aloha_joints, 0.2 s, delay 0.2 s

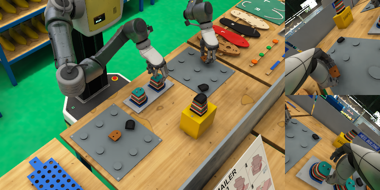R joints 66 47 -65 138 44 -102 95, 544 -79 896, 0 0 -100, 100 0 0, 54, tips 13 15 134, 26 85 135, 7 85 136, -11 45 64. L joints 72 76 -88 127 46 -46 64, 603 234 836, 0 0 -100, -92 39 0, 36, tips 14 -24 134, 26 -75 135, 7 -76 135, -11 -46 60. Torso joints 602. Base. Camera 1171 -839 1837, -46 49 -74, 73 68 0
[1.257, 1.329, -1.540, 2.219, 0.794, -0.806, 1.115, 0.35, 0.014, -0.024, 0.134, 0.026, -0.075, 0.135, 0.007, -0.076, 0.135, -0.011, -0.046, 0.060, 1.156, 0.820, -1.133, 2.401, 0.766, -1.776, 1.660, 0.52, 0.013, 0.015, 0.134, 0.026, 0.085, 0.135, 0.007, 0.085, 0.136, -0.011, 0.045, 0.064, 0.602, 0.000, 0.000, 0.000]

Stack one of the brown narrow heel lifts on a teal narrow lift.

[1.342, 1.202, -1.514, 2.312, 0.768, -1.048, 1.355, 0.20, 0.015, -0.045, 0.129, 0.024, -0.065, 0.133, 0.006, -0.066, 0.131, -0.011, -0.046, 0.060, 1.080, 1.071, -1.046, 2.424, 0.822, -1.597, 1.499, 0.56, 0.013, 0.014, 0.134, 0.026, 0.088, 0.135, 0.007, 0.087, 0.136, -0.011, 0.044, 0.071, 0.605, 0.000, 0.000, 0.000]
